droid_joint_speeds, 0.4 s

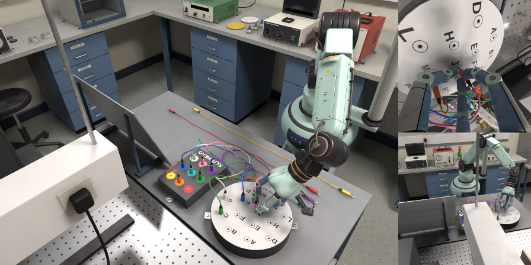R joints -26 30 89 -52 51 100, 580 134 78, 43 -42 -80, 62 -51 59, 14, tips 0 -23 147, 10 -1 144, -11 0 145. Torso joints 232. Base. Camera 1043 399 766, -53 -57 -63, -70 71 -4

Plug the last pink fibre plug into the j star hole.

[-0.01, 0.03, 0.01, -0.02, -0.02, 0.04, 1.00, 0.000, 0.000, 0.000, 0.000, 0.000, 0.000, 0.000, 0.000, 0.000, 0.000, 0.000, 0.000, 0.000]
